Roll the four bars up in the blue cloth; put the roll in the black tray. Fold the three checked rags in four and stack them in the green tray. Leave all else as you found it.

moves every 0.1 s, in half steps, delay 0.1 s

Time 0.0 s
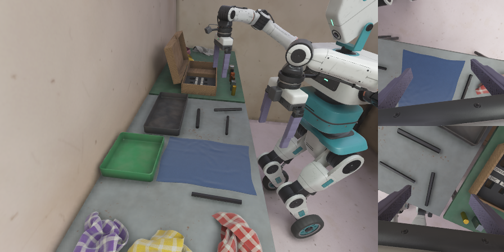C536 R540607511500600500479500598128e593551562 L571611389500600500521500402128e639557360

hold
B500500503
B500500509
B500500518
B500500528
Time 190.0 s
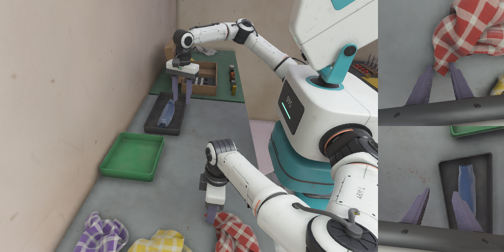C536 R493622458500600500409500542050e557554497 L520660343500600500486500401036e545573275

hold
hold
L500504500502500500495
hold
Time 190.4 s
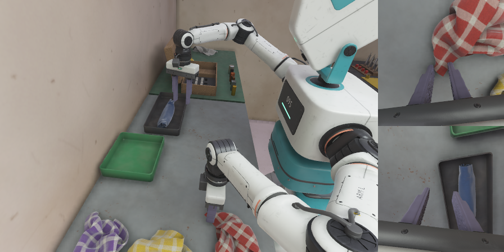C536 R493622458500600500409500542050e557554497 L520660343500600500486500401025e545573275

hold
hold
L500504500500500500495
hold
hold
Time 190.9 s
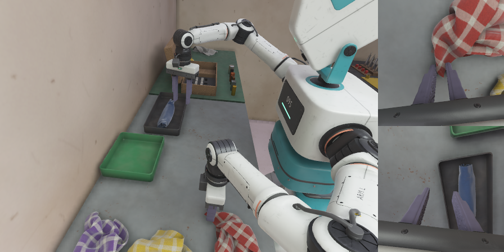C536 R493622458500600500409500542050e557554497 L520660343500600500486500401021e546573275

hold
L500504502502500500495
hold
hold
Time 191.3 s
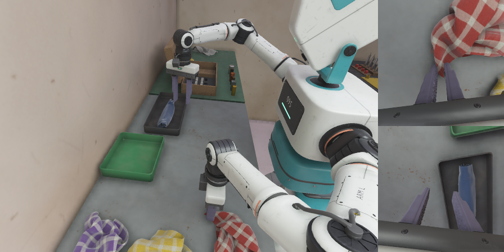C536 R493622458500600500409500542050e557554497 L520660343500600500486500401016e546573275

hold
L500504500500500500495
hold
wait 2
L500504502502500500494
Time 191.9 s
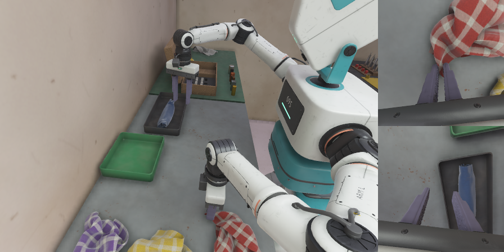C536 R493622458500600500409500542050e557554497 L520660343500600499486499401011e545573275

L500504502502500500494
hold
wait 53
R500496500 L500500500e500494502
R500486500e500486500 L500490500e500482500
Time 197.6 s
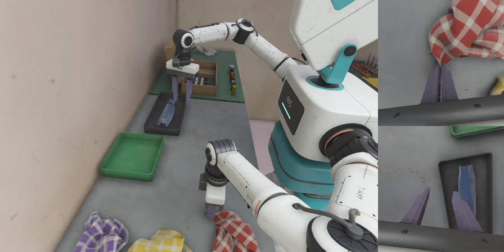C536 R493622458500600500409500542050e557554497 L520660343500600500486500401004e546573275

R500472500e500472500 L500474500e500470500
R500460500e500460500 L500458500e500460500
R500450500e500454498 L500448500e502454500
R500450500e500456498 L500450500e502456500
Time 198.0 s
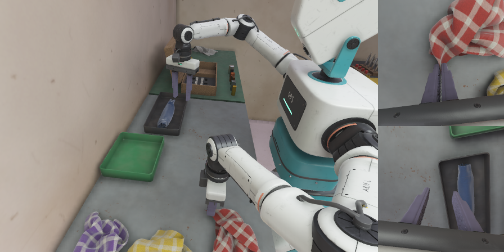C536 R493617458500600500409500542050e557549497 L520654343500600500486500401004e546567275

R500456500e500460500 L502458500e500460500
R500458500e500458500 L500458500e500460500
R500460500e500458500 L500458500e500460500
R500460500e500458500 L500458500e500458502
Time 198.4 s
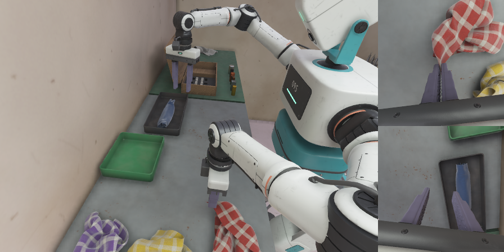C536 R493606458500600500409500542050e557539497 L520644343500600500486500401004e546557275

R500460500e500460500 L500460500e498458502
R500460500e500460500 L500460500e498460502
R500460500e500460500 L500462500e498460500
R500466500e498462500 L500468500e498462502
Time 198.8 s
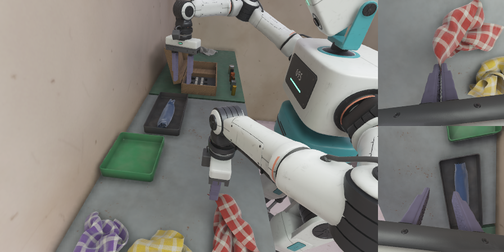C536 R493597458500600500409500542050e557530497 L520635343500600500486500401004e546548275

R500480500e498470502 L500480500e496470502
hold
hold
R500500500
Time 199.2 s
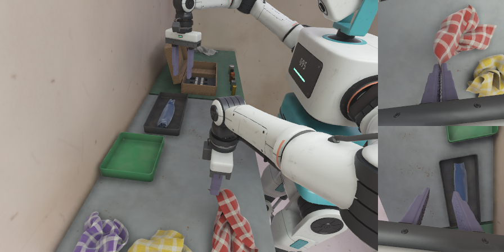C536 R493592458500600500409500542050e557524497 L520630343500600500486500401004e546542275

hold
hold
hold
L498486500500500502500
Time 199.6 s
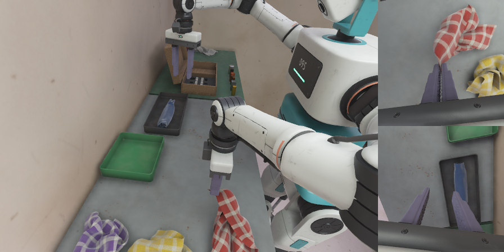C536 R493592458500600500409500542050e557524497 L520630343500600500486500401004e546542275

L494472501499500506500
L489454505501500510500
L483436506503500512500
L479422506502500516500
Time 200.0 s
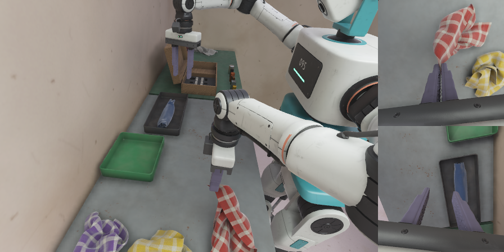C536 R493592458500600500409500542050e557524497 L519624343496600500486500401004e547540274

L477414508502500518500
L475410509502500520500e518464500
L473410511502500520500
L475420511502500520500
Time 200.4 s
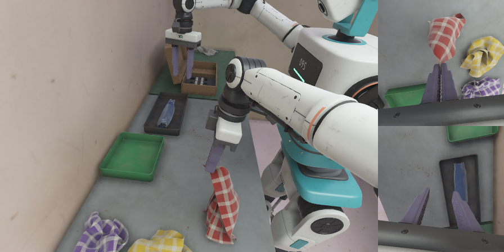C536 R493592458500600500409500542050e557524497 L514606345482598502486500401004e551535273

L474430513502500520500
L474440517502500520500
L471446525504500519500
L470448537506502519500e496474516
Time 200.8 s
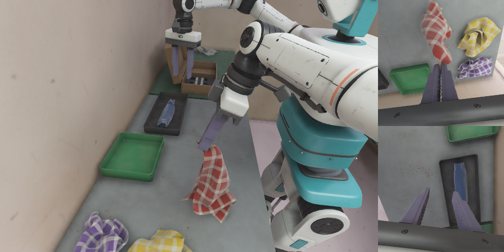C536 R493592457500600500409500542050e557524497 L508590348467594504486499401004e553529274

L469448547510502521500e496472520
L470450553509500523500
L467452559511502523500
L467454563512502521500
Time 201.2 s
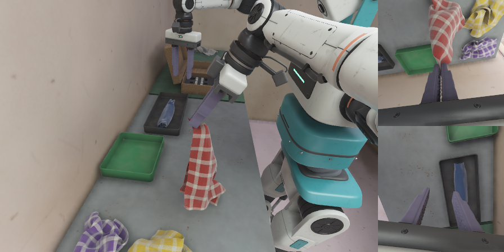C536 R493592458500600500409500542050e557524497 L501579357453588509485502401004e551524278

L469456565512502521500
L471460563512502521500
L473464559512502519500e487480531
L478470552510502515500e489482527
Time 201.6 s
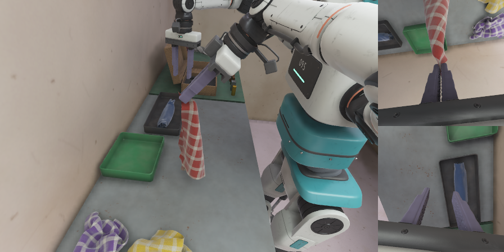C536 R493592458500600500409500542050e557524497 L495570371440578517483508402004e547519286

L481474542509502513500e491486523
L487482531507502509500
L492488519503502506500
L497494510
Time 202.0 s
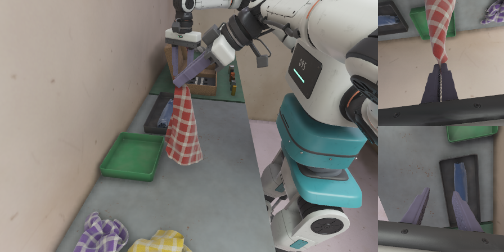C536 R493592458500600500409500542050e557524497 L490564381433571522481512403004e545516291

hold
hold
hold
hold
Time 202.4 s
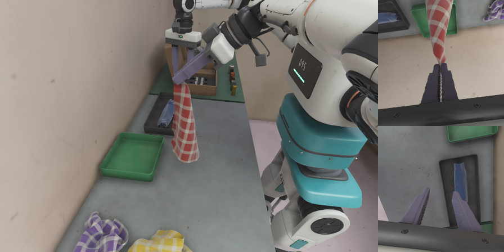C536 R493592458500600500409500542050e557524497 L490563382432570523480513403004e545515292

hold
hold
hold
hold
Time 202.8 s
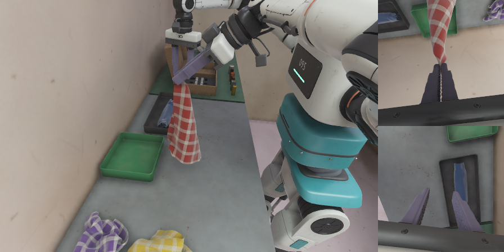C536 R493592458500600500409500542050e557524497 L490563382432570523480513403004e545515292

hold
hold
hold
hold
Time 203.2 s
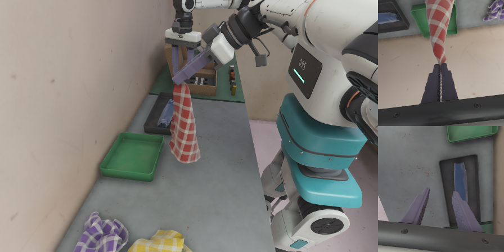C536 R493592458500600500409500542050e557524497 L490563382432570523480513403004e545515292

hold
hold
hold
hold
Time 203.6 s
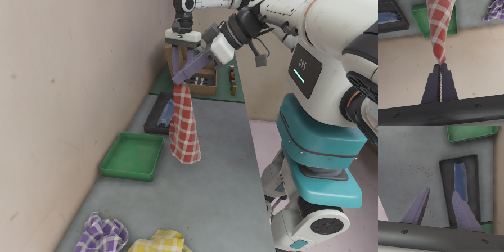C536 R493592458500600500409500542050e557524497 L490563382432570523480513403004e545515292

hold
hold
hold
hold
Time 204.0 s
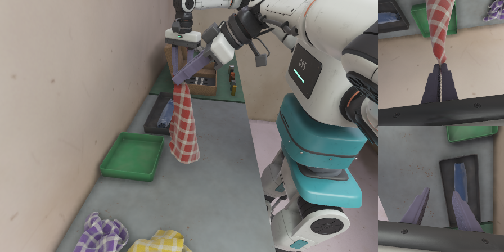C536 R493592458500600500409500542050e557524497 L490563382432570523480513403004e545515292

hold
hold
hold
hold
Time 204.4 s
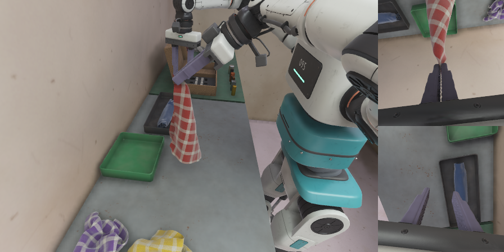C536 R493592458500600500409500542050e557524497 L490563382432570523480513403004e545515292

hold
hold
hold
hold
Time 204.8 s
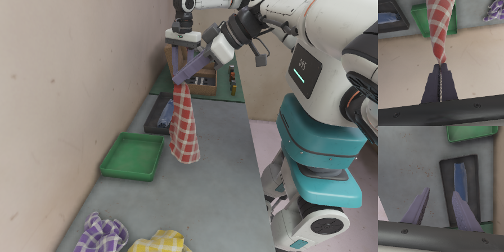C536 R493592458500600500409500542050e557524497 L490563382432570523480513403004e545515292

hold
hold
hold
hold
